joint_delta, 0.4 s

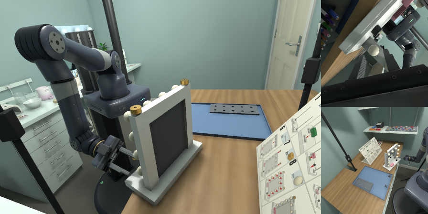R joints 55 76 101 108 76 33, 463 -219 70, 94 27 -21, -14 87 48, 44. Torso joints 580. Base. Camera 843 -413 454, -66 62 -43, 72 68 -12

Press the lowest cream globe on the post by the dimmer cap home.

R520483406311496543500 B500500500
